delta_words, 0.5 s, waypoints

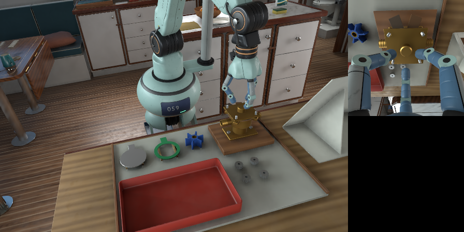R 183 430 690, 1 100 0, 95 -1 -30, 40, tips 0 -28 146, 24 14 147, -24 14 147. Base. Camera 593, -5 56 82, 100 8 0

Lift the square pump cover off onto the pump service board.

R left 1 down 3 away 5 tipaway 0 close 1t500500500i500500500m500500500
